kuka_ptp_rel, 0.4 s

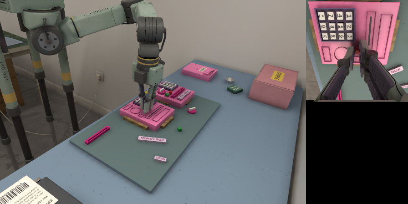R joints -63 106 85 113 74 89 -141, 671 34 64, 0 0 -100, 100 0 0, 9. Torso joints 588. Base. Camera 1010 -476 451, -45 73 -52, 83 55 6

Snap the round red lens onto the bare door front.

PTP_REL {A1 0.60, A2 -0.42, A3 0.85, A4 -0.62, A5 -0.15, A6 0.13, A7 0.21}
GRIP(0.4)
